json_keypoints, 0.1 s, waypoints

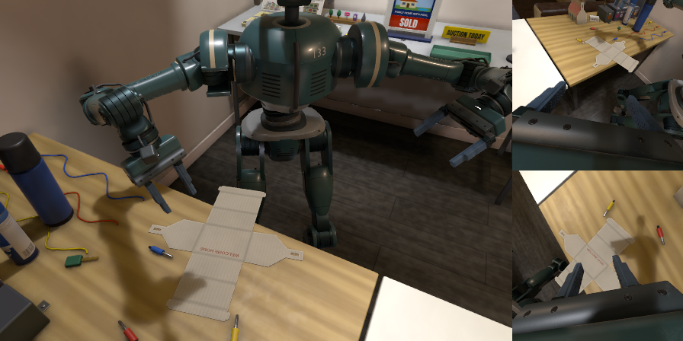R 471 -291 1057, 23 34 -91, 63 -77 -13, 54. L 384 286 1083, 19 -80 -57, -97 -23 -1, 110. Base. Camera 956 -145 1552, -75 3 -67, 6 100 -3
{"right": {"points": [444.0, -332.0, 1166.2, 448.0, -262.5, 1061.8, 494.3, -318.9, 1052.0]}, "left": {"points": [361.0, 381.7, 1152.1, 320.8, 271.4, 1082.5, 447.4, 301.1, 1083.8]}, "base": [0.0, 0.0, 0.000]}

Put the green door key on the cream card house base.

{"right": {"points": [447.7, -352.2, 1149.6, 463.2, -291.2, 1041.0, 490.2, -359.0, 1031.7]}, "base": [0.0, -0.5, 0.000]}
